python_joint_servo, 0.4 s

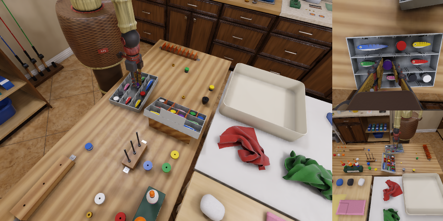R joints -15 29 44 97 -1 11 -29, 469 115 46, 0 0 -100, 70 -72 0, 28. Torso joints 420. Base. Camera 1139 -46 707, -52 29 -81, 43 90 5
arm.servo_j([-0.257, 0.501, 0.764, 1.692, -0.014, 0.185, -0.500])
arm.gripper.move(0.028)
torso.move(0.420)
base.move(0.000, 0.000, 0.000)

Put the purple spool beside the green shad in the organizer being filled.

arm.servo_j([-0.256, 0.527, 0.779, 1.676, -0.002, 0.151, -0.513])
arm.gripper.move(0.043)
